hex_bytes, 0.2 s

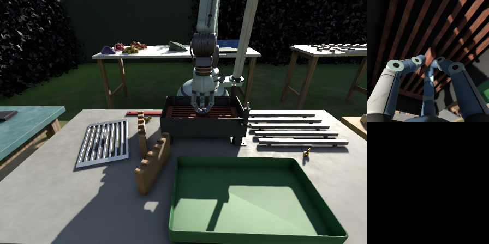R 71 343 686, 0 100 0, -4 0 -100, 2, tips 0 -12 147, 5 6 146, -5 6 145. Base. Camera 451, -1 50 87, 100 2 0

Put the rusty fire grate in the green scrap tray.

803807695800800800C9B800800800800800800800800800800800800
